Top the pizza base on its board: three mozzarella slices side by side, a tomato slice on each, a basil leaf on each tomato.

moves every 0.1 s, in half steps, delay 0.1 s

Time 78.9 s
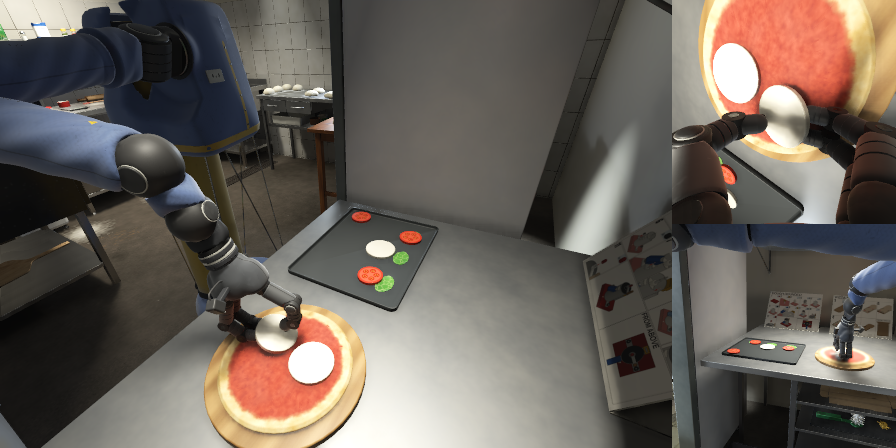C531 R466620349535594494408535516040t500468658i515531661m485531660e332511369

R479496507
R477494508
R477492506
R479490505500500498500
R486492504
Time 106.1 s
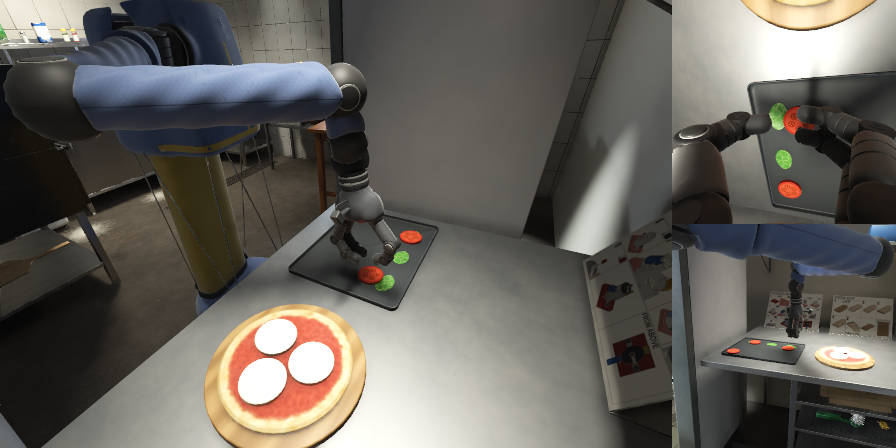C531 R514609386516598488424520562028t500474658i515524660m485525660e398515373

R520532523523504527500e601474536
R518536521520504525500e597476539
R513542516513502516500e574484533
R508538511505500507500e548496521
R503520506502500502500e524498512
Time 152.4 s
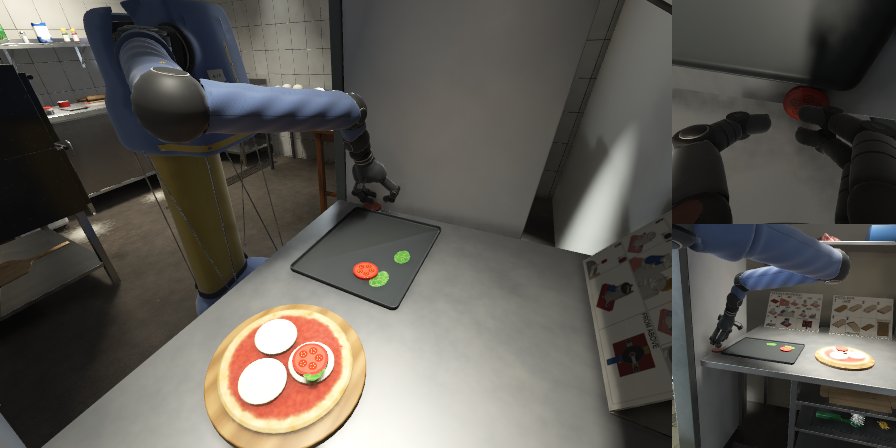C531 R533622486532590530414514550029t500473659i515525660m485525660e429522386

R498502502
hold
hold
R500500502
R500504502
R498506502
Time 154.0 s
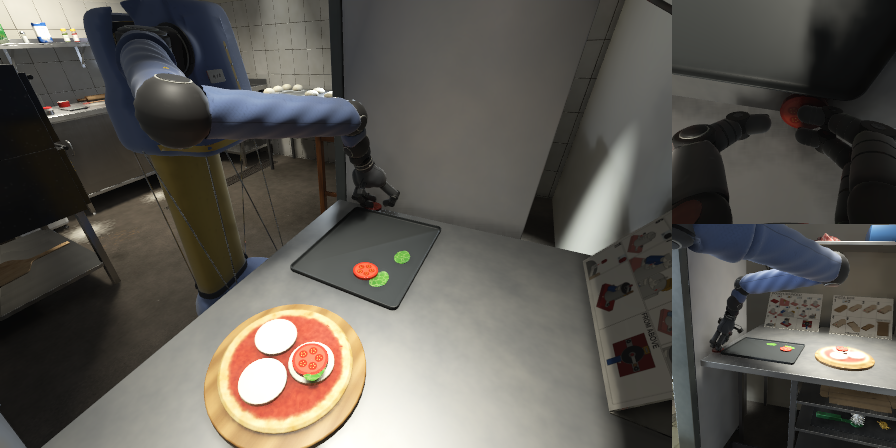C531 R533625486532590530414514550029t500473659i515525660m485525660e429524387

hold
R495498505
R489500508i500502501
R485500508
R481498509
R482498511
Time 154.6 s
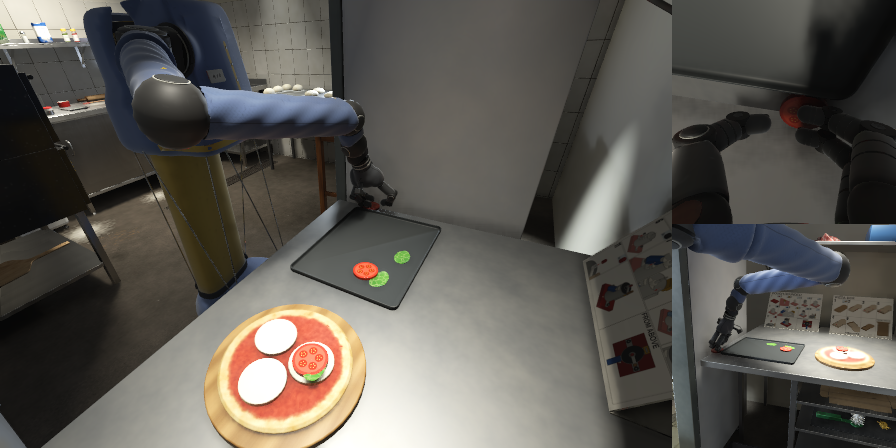C531 R531625487532590530414514550029t500473659i515525660m485525660e428524386

R483500511i500503502
R489500508
hold
hold
hold
R491500508
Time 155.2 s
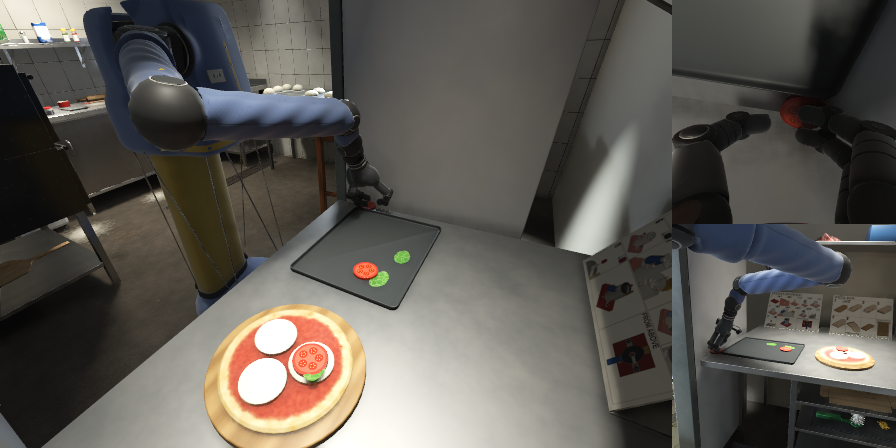C531 R528625489532590530414514550029t500473659i515525660m485525660e427525386

R483500511500502498500
R472500517i500503502
R463500520
R456500517
R453500508i500504502e474500488
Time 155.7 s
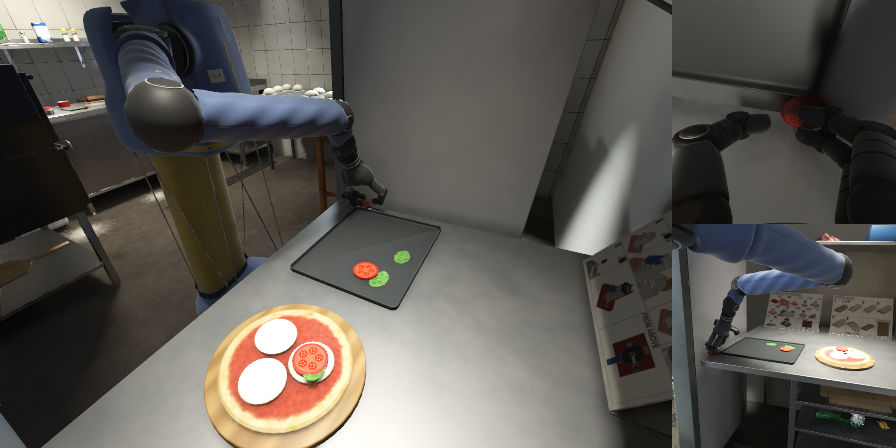C531 R522625491533590530415514551029t500473659i515525660m485525660e425526385

R453500495
R455500487
R460502478
R465500471
R470500466
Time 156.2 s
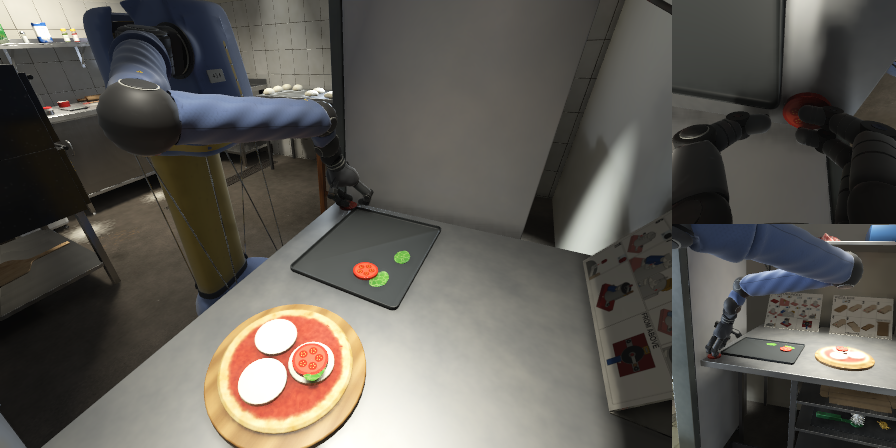C531 R511625489533590530415514551030t500473659i515526660m485525660e416525380

R474500464500498500500
R476500461498494500500
R474500462498488500500
R474500462496484501500e459488484
R472500464496480501500i500502502e463482486
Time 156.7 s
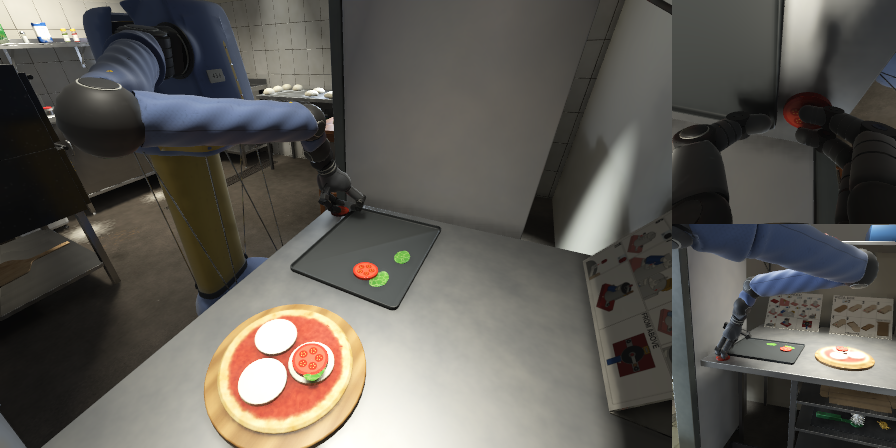C531 R504625479531590530413514547030t500473659i515526660m485525660e405524376

R472500464496476501500
R472502464494474501500i500501501
R472502464494474501500
R472500466494472499500
R470500464494470499500
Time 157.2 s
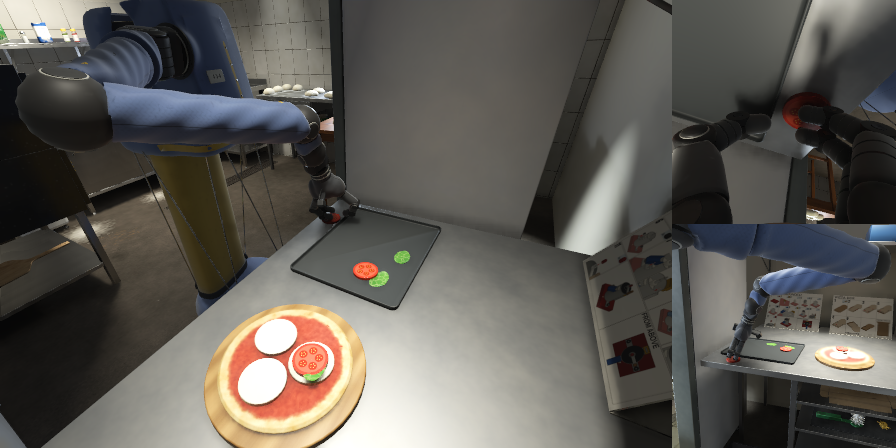C531 R496626469524592532405515527030t500473659i515526660m485525660e396519372

R470500464494470499500
R470500466494470499500
R470500466494468499500
R470500466494468499500
R469500469494468499500e481486495
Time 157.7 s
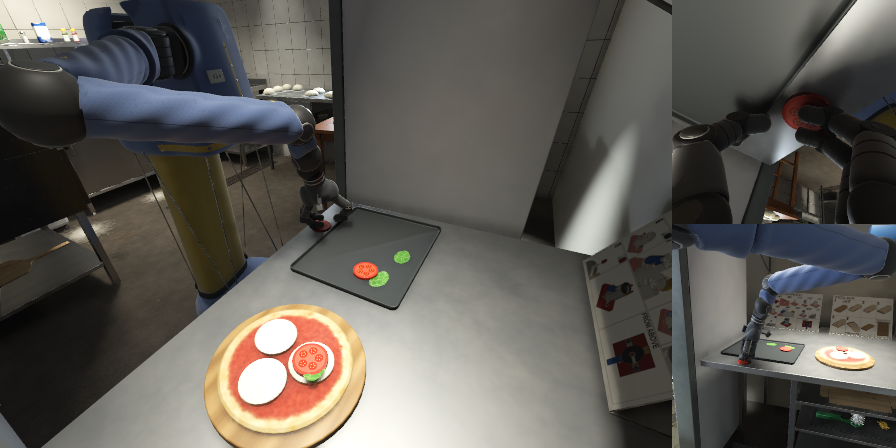C531 R489626460516593533401517501030t500473659i515525660m485525660e390517370

R469500469494468499500e481484495
R468500467493468497500e479488495
R468500467493468497500
R468500467493470497500i500503502
R468500467493470497500
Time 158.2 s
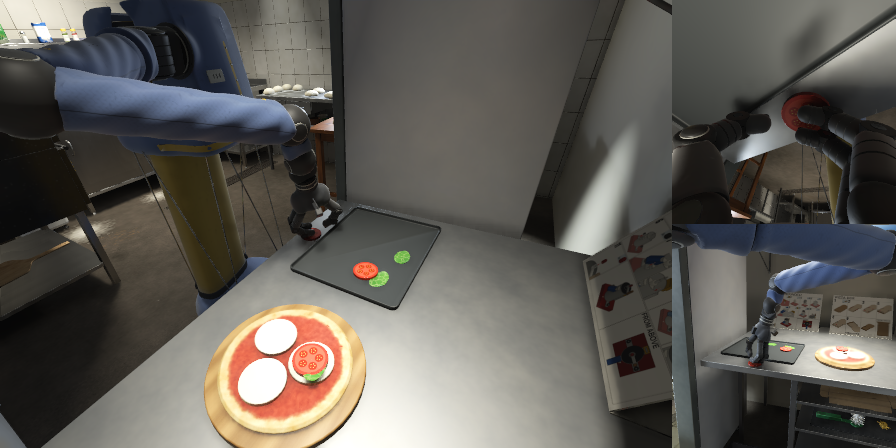C531 R480626449508595531407518469029t500473659i515525660m485525660e384513369

R468500467495470497500
R471500468495472497500
R470500466495472497500i500503502
R468500467495472497500
R468500467497474496500
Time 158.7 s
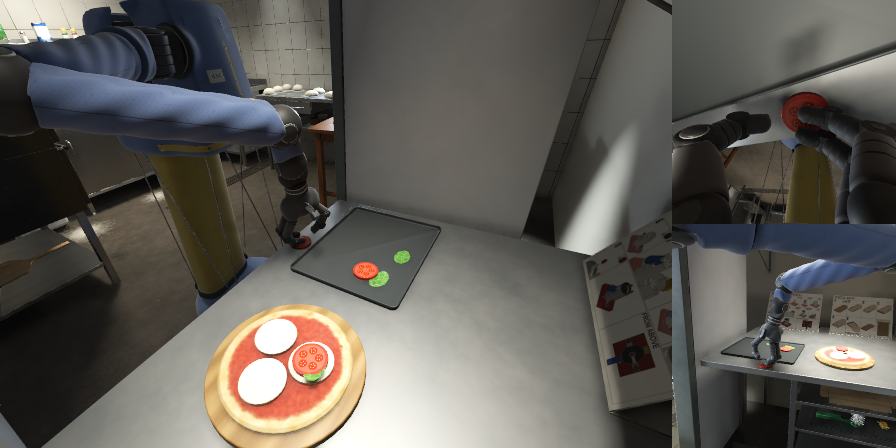C531 R472626440504596528419519444029t500473659i515525660m485525660e378511368

R470500466497474496500
R470500466497476496500i500504502e471490497
R470500466497476496500
R470498464498478498500
R470500464498480498500
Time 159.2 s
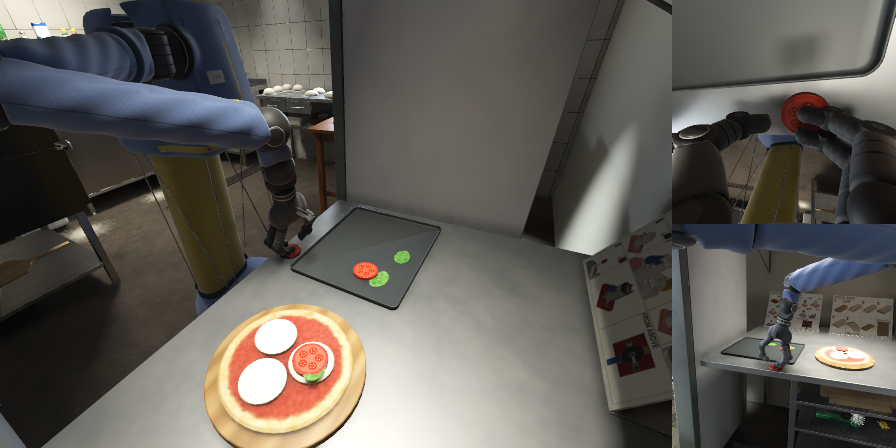C531 R465626430501597526435520427029t500473659i515525660m485525660e369509367

R472500464497482496500
R470500464499482496500
R472500466500484498500
R477500473
R485498482
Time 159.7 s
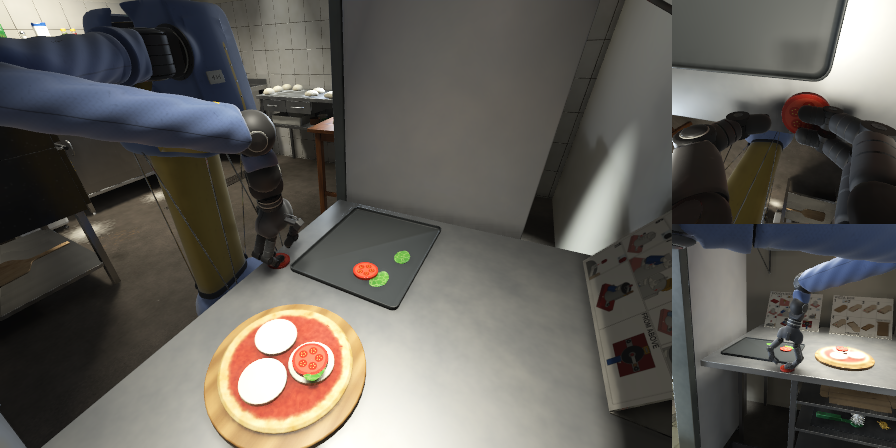C531 R457626420499597525449521416030t500473659i515526660m485525660e360509367

R492498491500498500500
hold
hold
hold
R495500493i500503501
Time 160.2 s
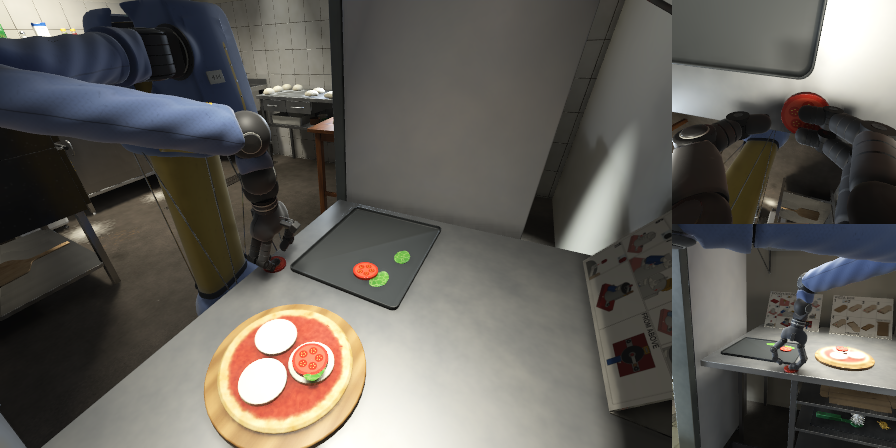C531 R455626417499597524451521416030t500473659i515526660m485525660e358508367

R491500483
R491498471
R494498462
R506498461e498494500
R518498463
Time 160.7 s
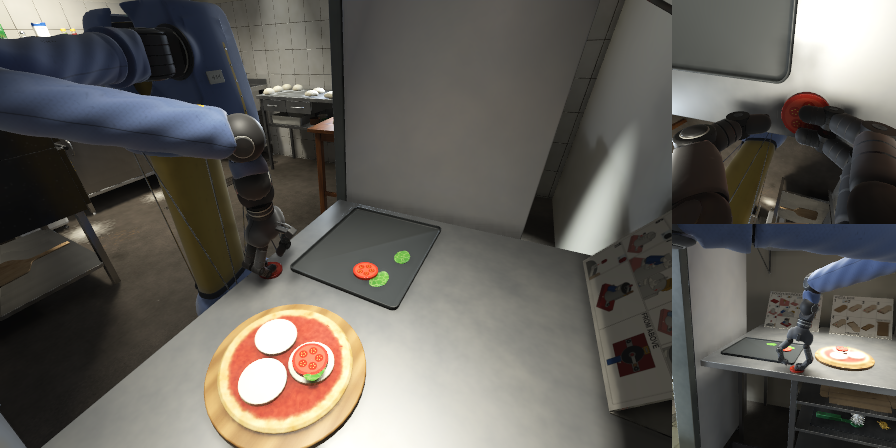C531 R454626410499597525451521416030t500473659i515526660m485525660e355508367

R529498467i500502502
R534498472i500501501
R536498474
R535498476
R528498483i500501501
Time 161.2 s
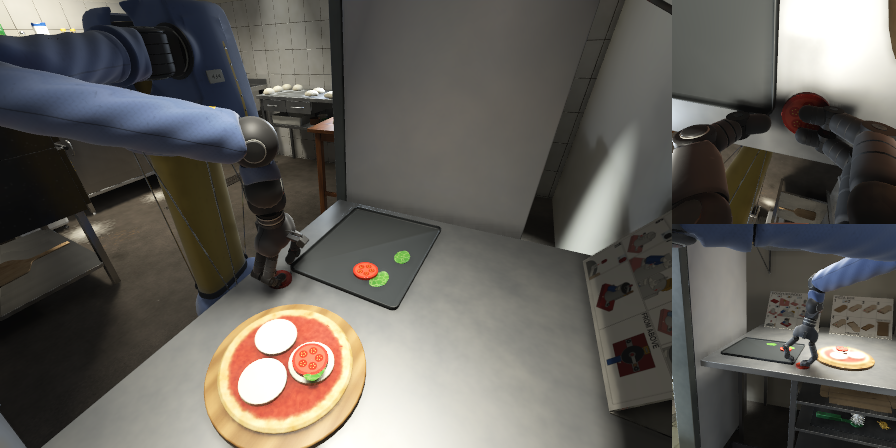C531 R462626402499597525450521416030t500473659i515526660m485525660e361508367

R519496491
R512490496
R504486497
R492488489499502494500i500500501
R484494478498504488500i500499500
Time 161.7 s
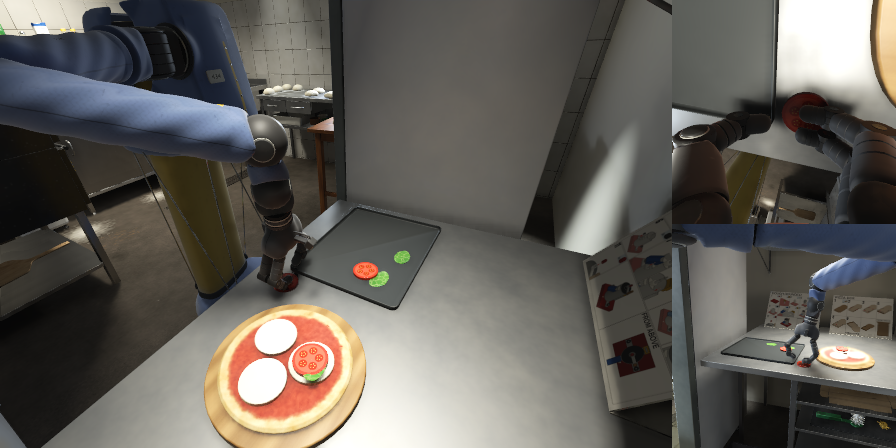C531 R466625399499597525451521416030t500473659i515527661m485525660e365507367

R481498473498504486500i500499499
R481498471498502486500i500499499
R481498471496502488500
R484500474496502488500
R490498485499502492500
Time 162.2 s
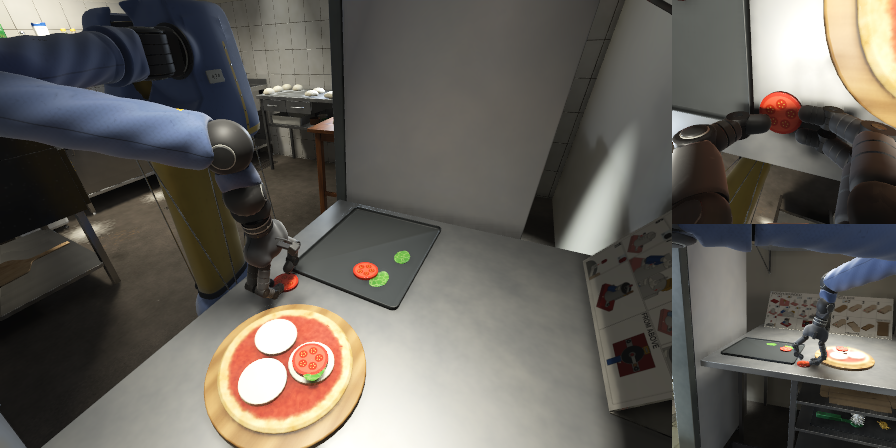C531 R462625391510597523451525416030t500473659i515526660m485525660e350508367

hold
hold
hold
R498500502
R498504500
R498506498
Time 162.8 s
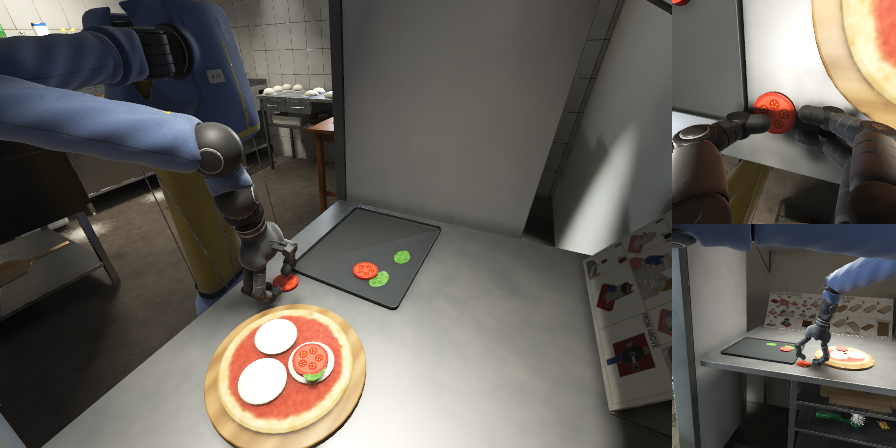C531 R461625389513597522451526417030t500473659i515526660m485525660e346508367

R498506500
R498506502
R498508502
R498508502
R498506502
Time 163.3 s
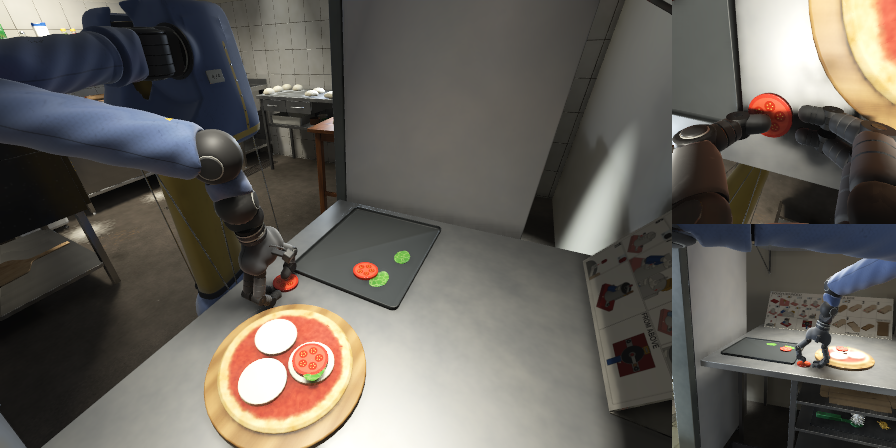C531 R461628388513597522451526417030t500473659i515526660m485525660e346509367

R498496502
Rm500501501
hold
hold
hold
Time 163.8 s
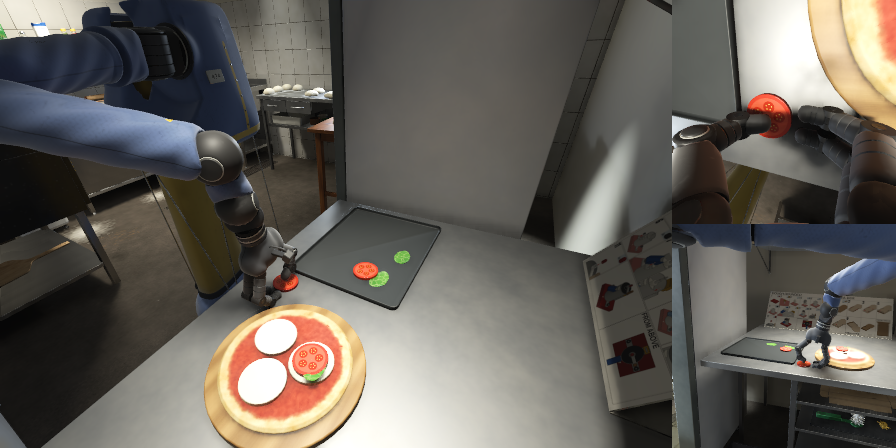C531 R461628388513597522451526417029t500473659i515525660m485525660e346509367

hold
R503496508m500501500
R506494513
R508494515500498500500
R510496515
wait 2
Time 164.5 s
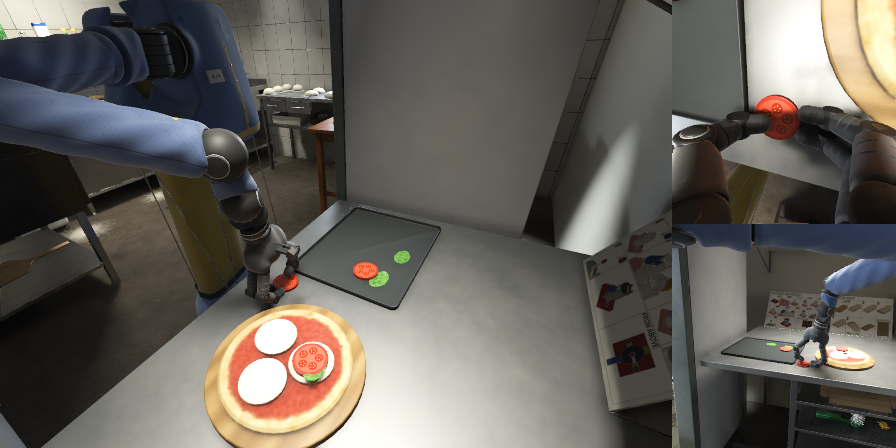C531 R463628391513597522452526416030t500473659i515526660m485526660e349509367

R498496502
hold
R501496504
R504498512
R507498517
R507496517
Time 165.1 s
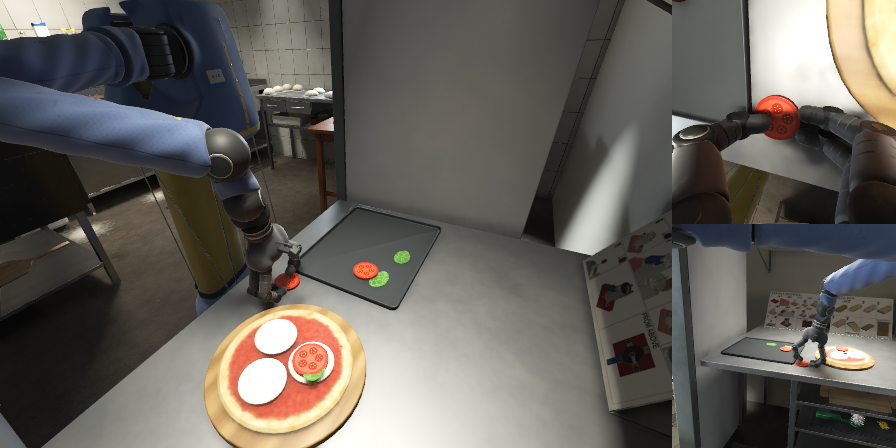C531 R464628392513597522452526416030t500473659i515526660m485526660e349509367

R506494511
R503490508m500499500
R501488506
R501484506504500497500m500498500
R501482506508500497500
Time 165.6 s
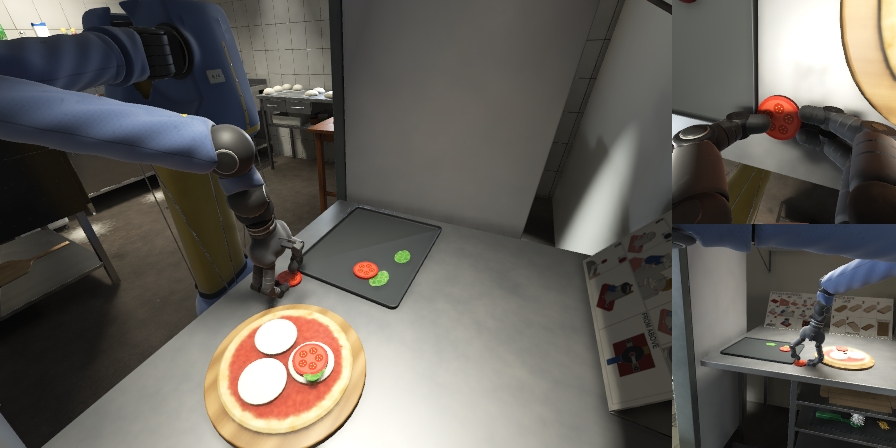C531 R465627394513597522452526416031t500473659i515526660m485527660e350509367

R501480504513500492500
R498478502518500489500
R499476504522500486500
R501474506524500486500
R503474506526502486500
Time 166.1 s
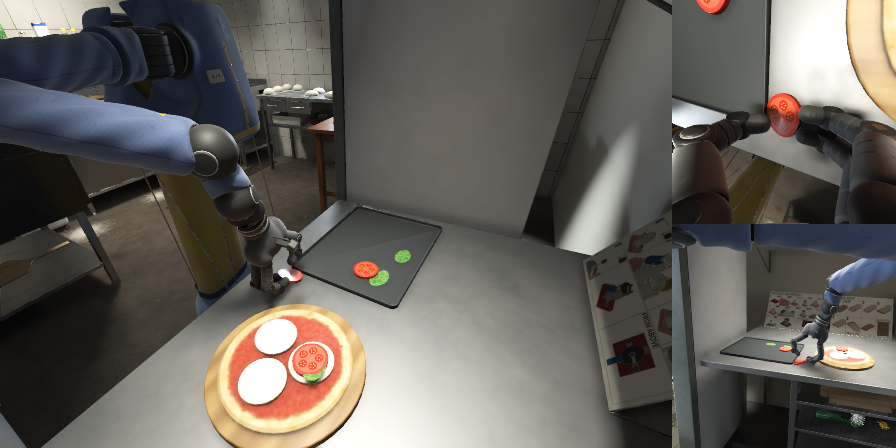C531 R465622395520591535454541421030t500473659i515526660m485526660e343509367

R503476506528500483500
R501480506529500481500
R501482506531500481500
R501484504533500480500
R499488504533502478500
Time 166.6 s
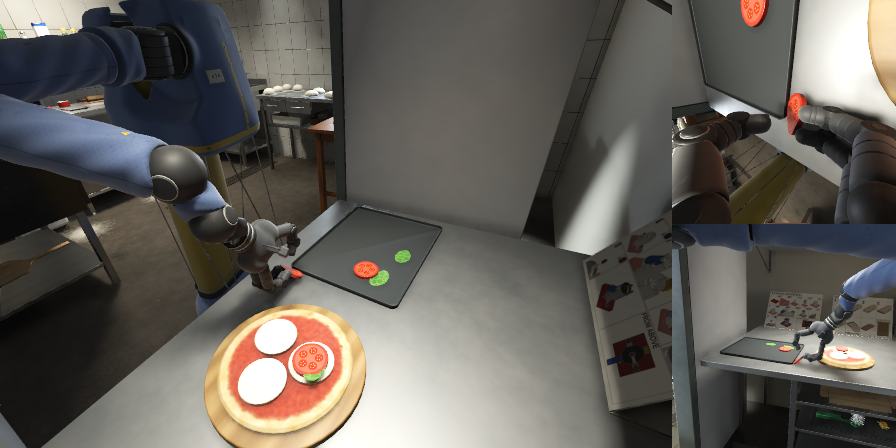C531 R467616397533575557462566435030t500473659i515526660m485525660e335509369

R499490504531502479500m500499500
R498490502531500481500
R498492502531500481500m500500499
R498496500529502481500m500501500
R498498500528502483500
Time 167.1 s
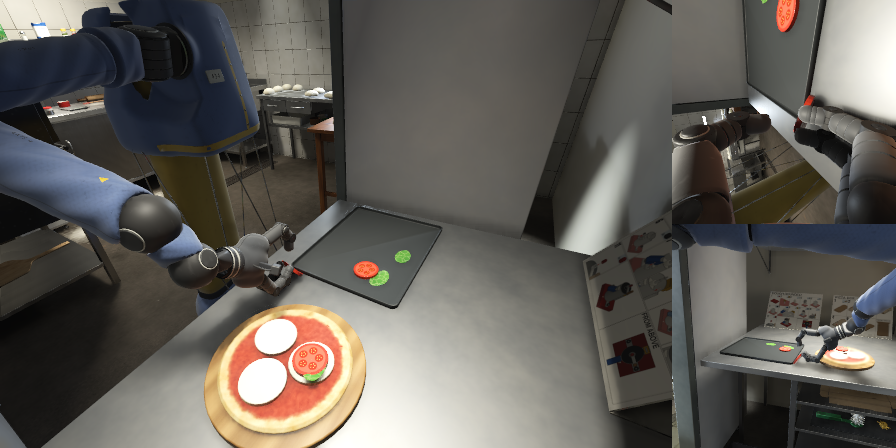C531 R467613397543552574474586455029t500473659i515526660m485524660e332512369

R496498503524500486500
R496500503515500490500
R499500504507500495500
R503502508500502500500
R504504510494502503500t500501499i500499500
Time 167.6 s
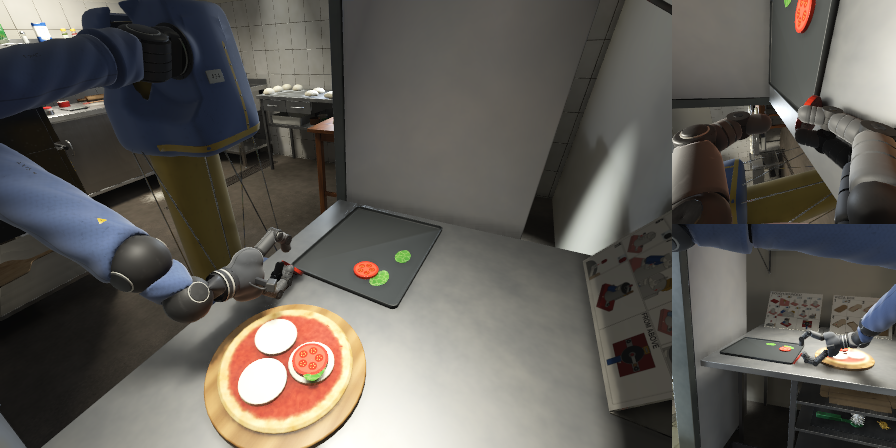C531 R467612397548530583485595474029t500473659i515525660m485525660e333515369

R504508512487500508500m500500501
R506512511480500513500m500501501
R506514513474500516500t500502500i500499500m500499500
R504516512472500517500t500503500i500497500m500497500
R502516510470500517500t500504500i500495500m500495500
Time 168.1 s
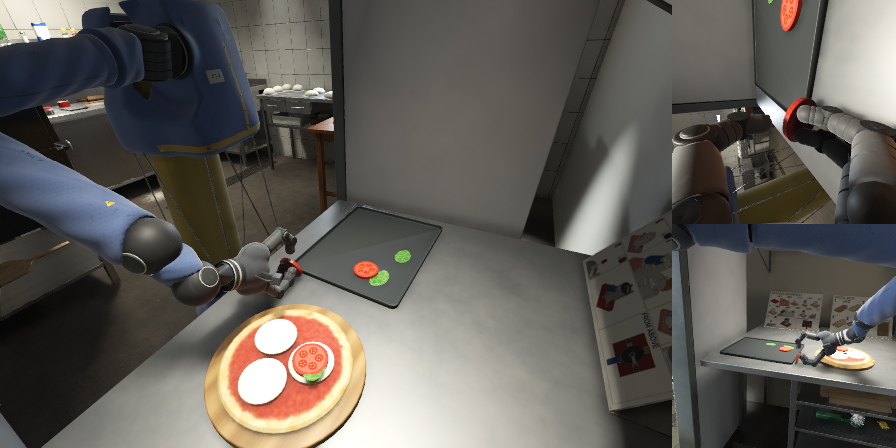C531 R468616399546542578478591464028t500474658i515524660m485525660e334513369

R501516506470500517500t500501500i500499500m500499500e519486493
R501516504472498517500t500501500i500499500m500499500e522490498
R500512500474498514500t500503500i500495500m500495500e520496497
R496508503483500511500i500495500m500495500e512500498
Rt500504500i500495500m500496500e510498496
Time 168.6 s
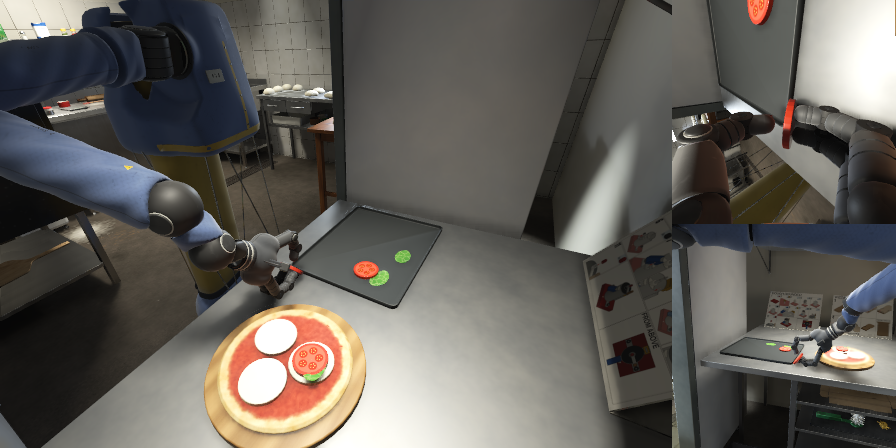C531 R468622399537569563466573441019t500478658i515520660m485520660e337511368

Rt500504500
Rt500500499
Rt500501500i500497500m500497500
Rt500504500i500495500m500495500
hold
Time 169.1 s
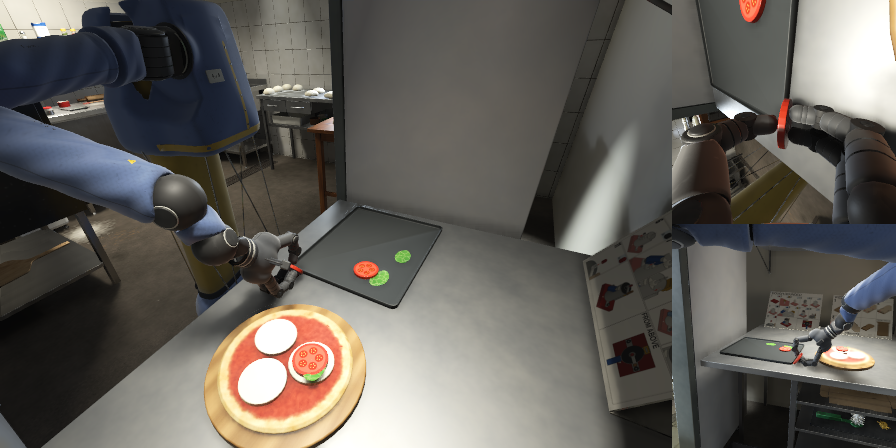C531 R468623399536571561464571439011t500481658i515515660m485516660e337510368

Rt500504500i500495500m500495500
Rt500504500i500495500m500495500
Rt500499500i500494499m500494499
Ri500493499m500493499
Rt500501499i500498498m500498498
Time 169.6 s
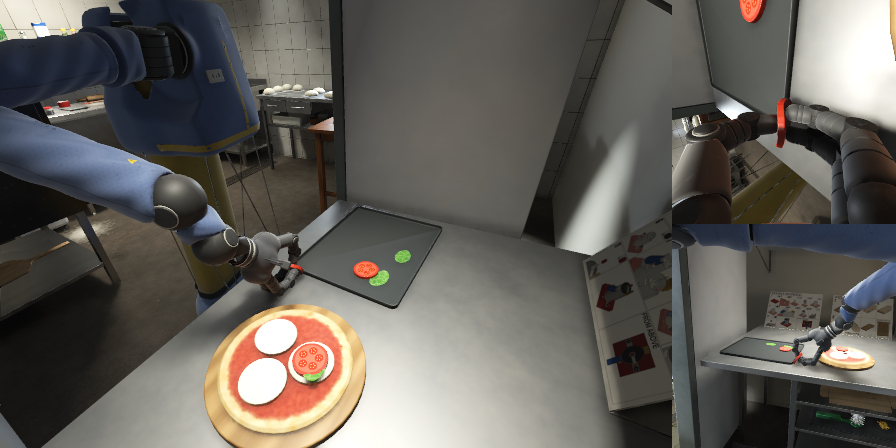C531 R468622399536571561464571439004t500484659i515511662m485512662e337510368

Rt500505498i500498498m500498498
Rm500498498
hold
hold
R497482496
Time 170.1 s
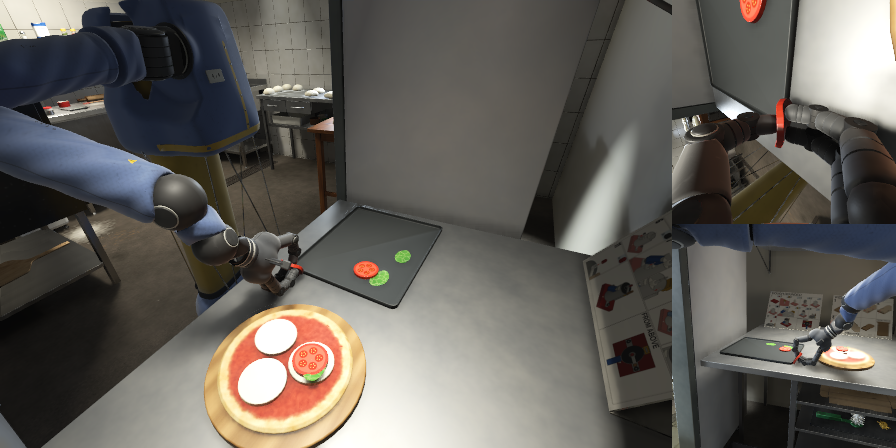C531 R468622399536571561464571439004t500484659i515510661m485511661e337510368

R494464489
R491442467504508497500
R489428447509516494500
R489432433511524492500
R493446428511530490500
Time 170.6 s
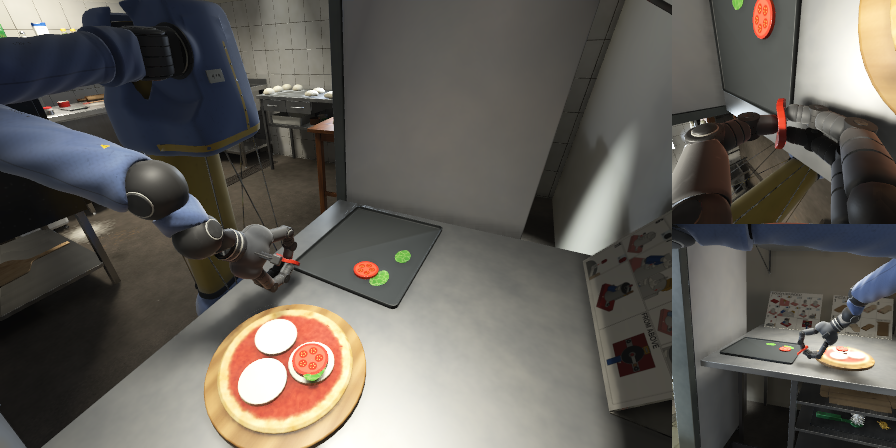C531 R467612392541568561462573443003t500485658i515510661m485511661e330508370

R494460428511534490500
R497468432509536491500
R497476434505538493500
R498478436503538495500
R500484437501538496500
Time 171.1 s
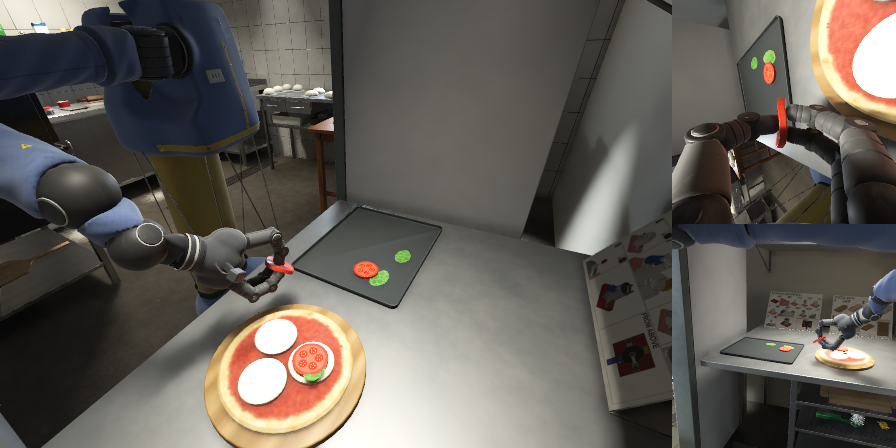C531 R467601372563560550453580463003t500485658i515510661m485511661e315506374

R500488437500538498500
R500492437498538500500e473504510
R500494437498540500500
R500498439498538502500
R500498437497538505500
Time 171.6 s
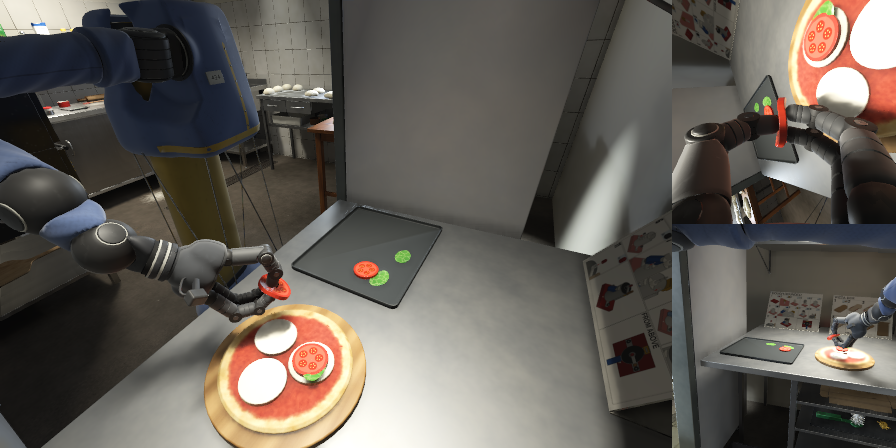C531 R467600354576559526443580482003t500485658i515510661m485511661e306506377

R502504439497538509500
R503510441498536512500
R503518441499534516500
R501528443499532518500
R501534457498524514500
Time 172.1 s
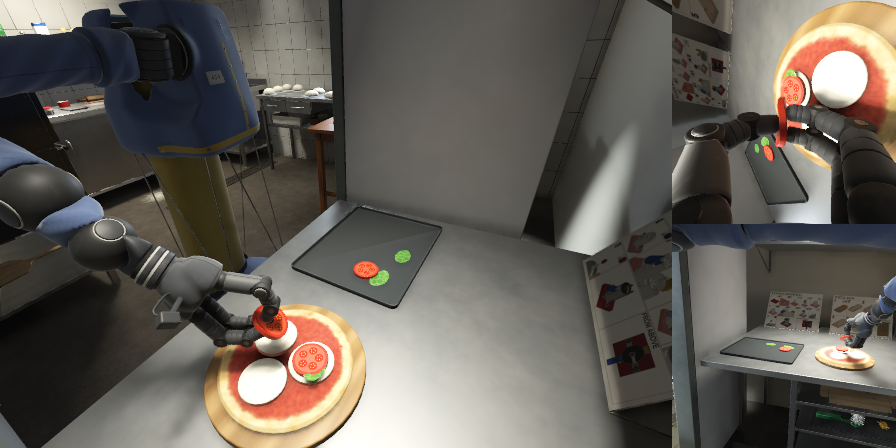C531 R468602335575567500433575501003t500485658i515510661m485511661e308506376

R502536475499514508500
R498522490499506504500
R500504500
hold
hold
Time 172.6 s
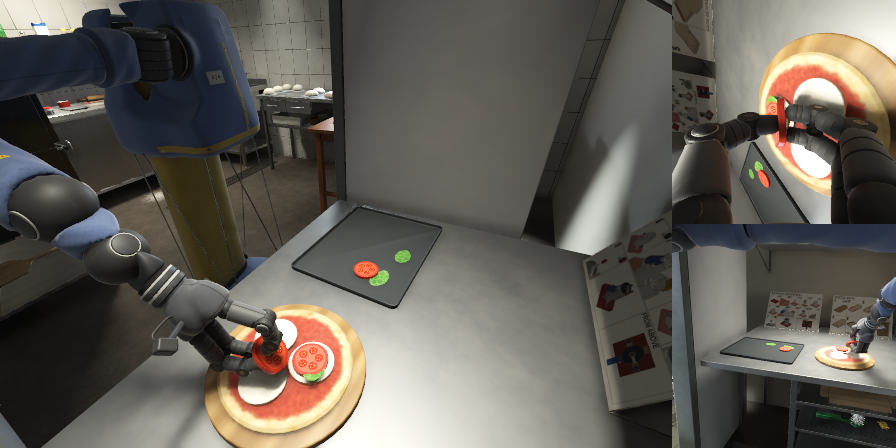C531 R468610328569572491429570509003t500485658i515510661m485511661e313507374

hold
R498498502
R498506502
R496522501
R496528501
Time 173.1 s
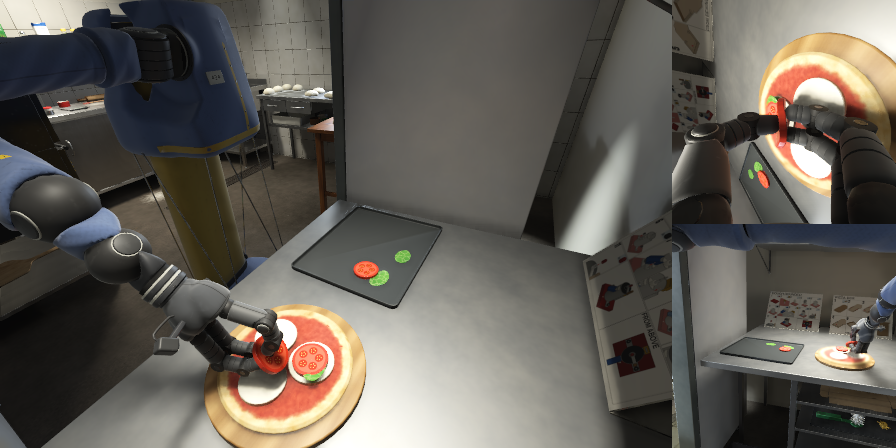C531 R469611328569572491429569509003t500485658i515510661m485511661e313507374

R494518501
Rt500502499i500498498m500498498
R496494503t500500499i500501499m500501499
R498490502500500502500t500495500i500507499m500507499
R496488503501500504500t500494500i500509499m500508499
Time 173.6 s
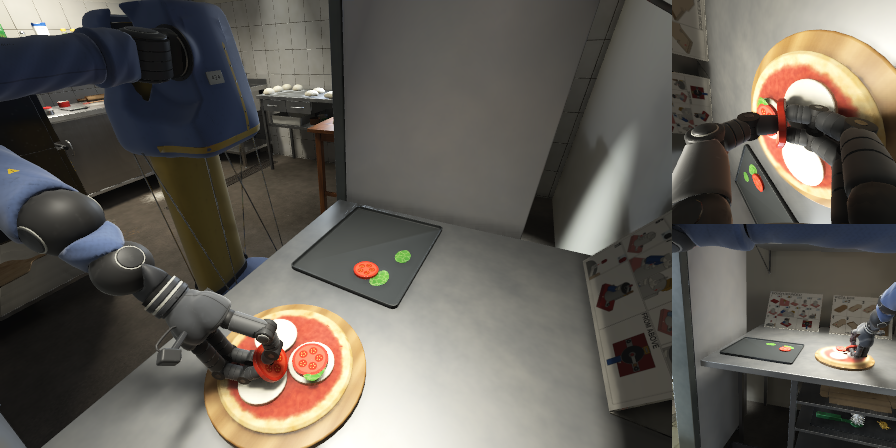C531 R468615328569572491429570509004t500485658i515511661m485512661e314508374

R494490503501500506500t500494500i500508499m500508499
R494492503501500506500t500495500i500507500m500507500
R494494503502500512500t500495500i500506500m500506500
R496498503501500518500t500496500i500505500
R499502504502500524500t500495500i500506500m500505500
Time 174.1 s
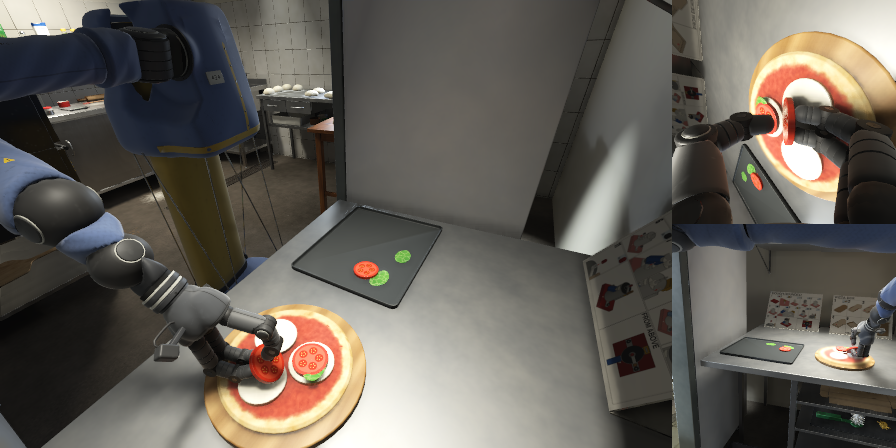C531 R467614328566575492426566510021t500477658i515521660m485522660e315507374

R501506506504500528500i500504500e558500483
R501508504504500528500t500495500i500505500m500505500
R500510502502500528500
R498510502502500528500t500495500i500504500m500505500
R501506504504500528500i500503500m500503500
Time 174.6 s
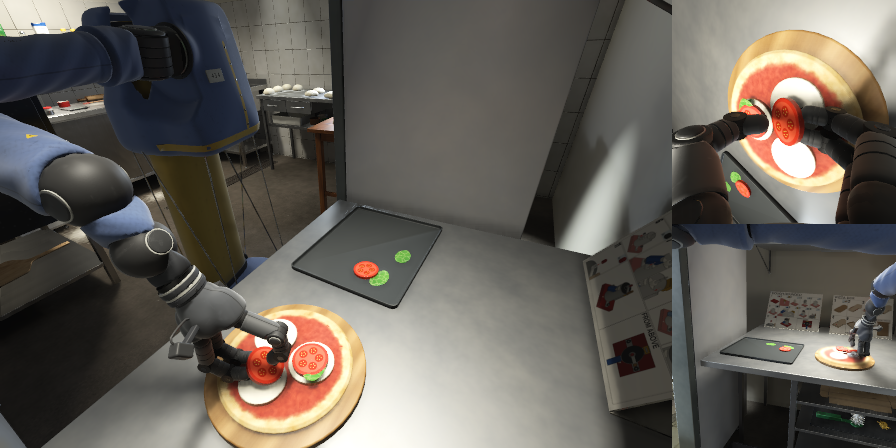C531 R466617328545589494412546511036t500470658i515529660m485529660e328508370

R499504504503500522500
R491502506501500516500e541490491
R481498505500500510500
R479492505
R475494506
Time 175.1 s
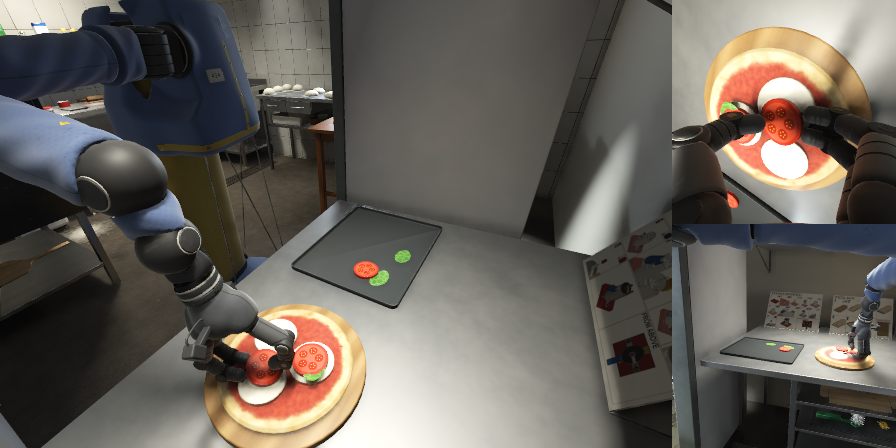C531 R464619328530595496405530512043t500467658i515532660m485532660e338507368

R477490506500500498500
R481492505
R490494504
hold
hold
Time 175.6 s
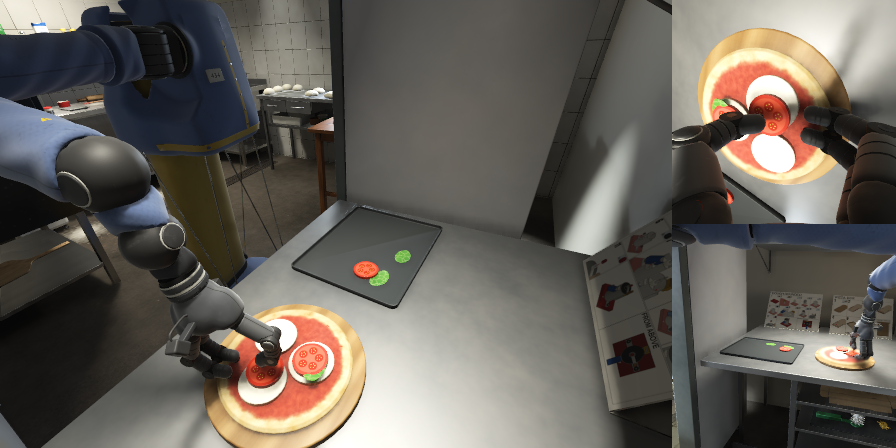C531 R459618329530595496405530512043t500467658i515532660m485532660e333507369

hold
R501474508500500498500t500506501i500495500m500495500
R506452513499498494500
R517440528497492484500i500495500m500495500
R526440538498488474500t500500499i500499500m500499500
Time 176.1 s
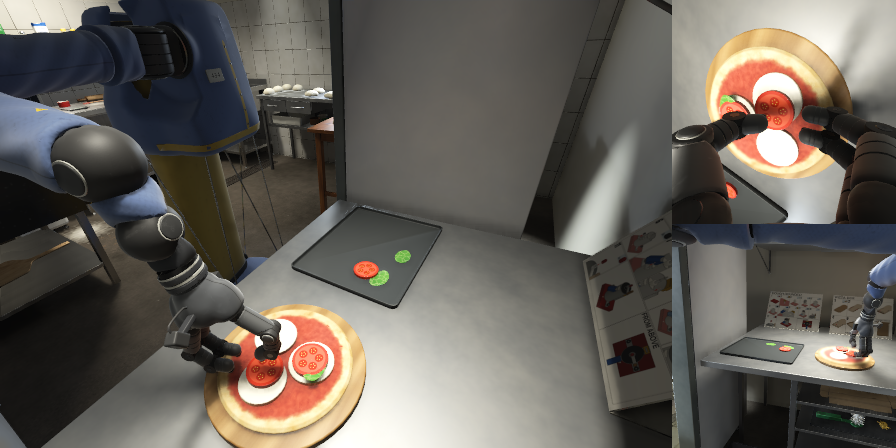C531 R460613330532595496406532511035t500471659i515529660m485529660e331506369

R532446546499484468500t500500499m500499500
R532458546499482466500t500498500i500499500
R532468548501480465500t500500499i500498500m500498500
R532472550503478467500t500502500m500499500e465506512
R535476553503476469500m500499500e477508508
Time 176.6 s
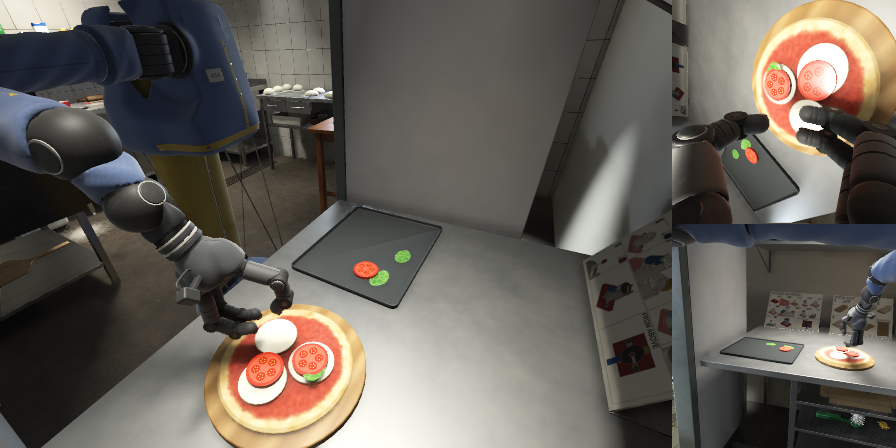C531 R468602340554584500416554499033t500471658i515527660m485527660e318505373

R539478556503474469500e488508504
R544482562504472473500
R547486567505470479500
R556490574504466487500
R561494577503462493500
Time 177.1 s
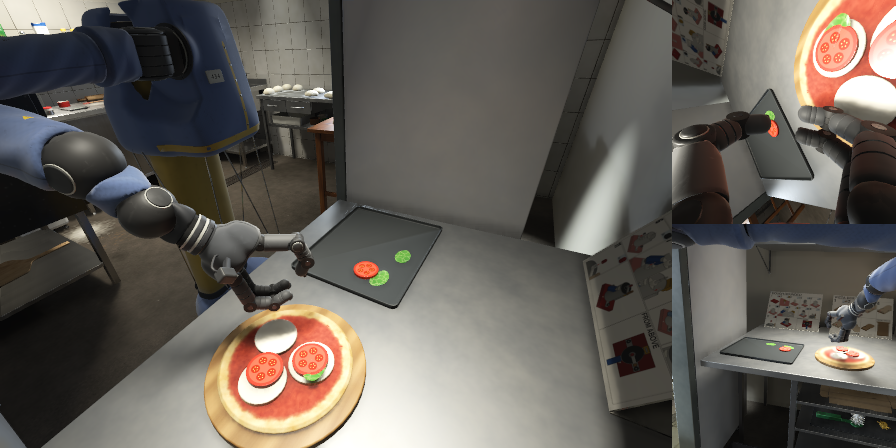C531 R480596358572567520435574482029t500473658i515525660m485525660e316507373

R564500581502462498500
R562504581500464500500e590502478
R557508576497466507500e600498480
R554510570490468514500e609496485
R549514567485472519500e613492486
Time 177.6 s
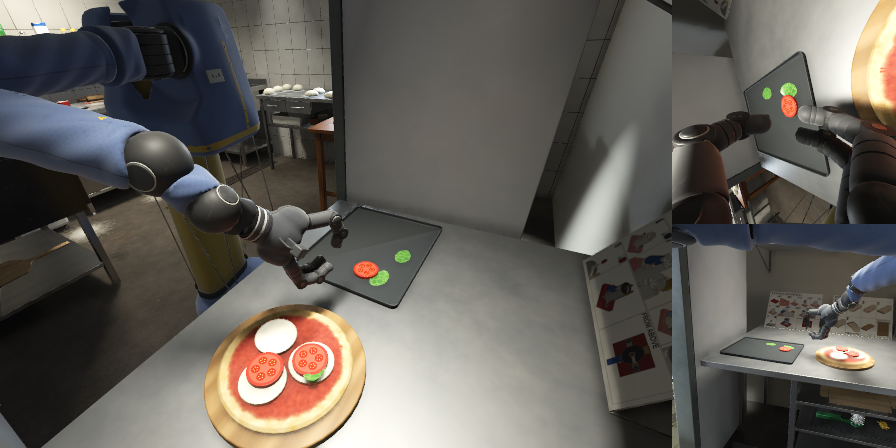C531 R496597379561566543445575462029t500473658i515525660m485525660e338507368

R544516560481476521500
R539516551479478524500
R536520547478480524500
R532524546476482524500
R529524544473484523500
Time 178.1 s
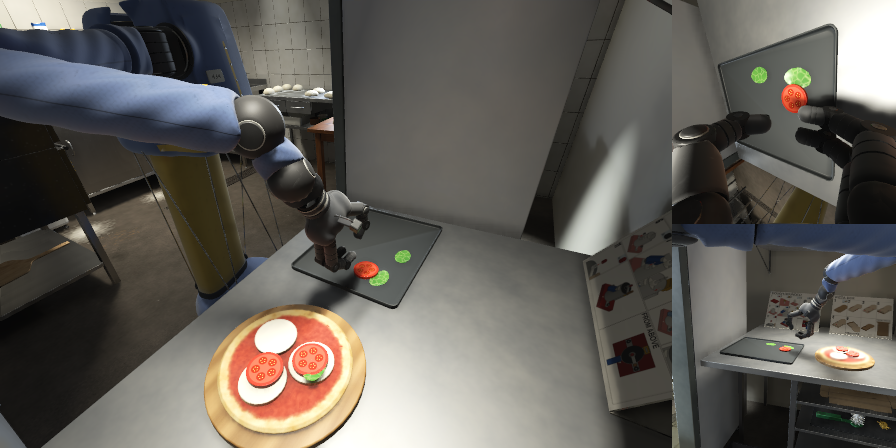C531 R507603394537583541444556439029t500473658i515525660m485525660e367504367

R529526540473486523500
R526532538471486523500
R526540538471488521500e618480528
R524548537471488519500e612490531
R517550528480492513500e585504527
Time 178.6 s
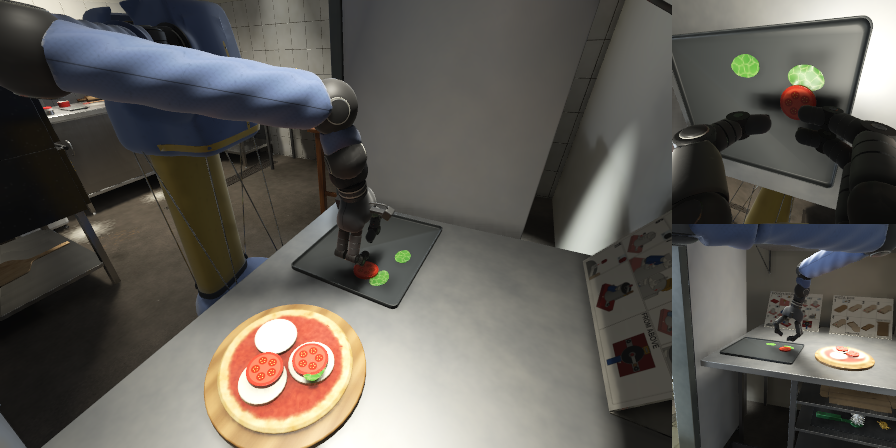C531 R515613404515596523446527420029t500473658i515525660m485525660e397499372

R509548517489498508500
R503526506
hold
hold
hold
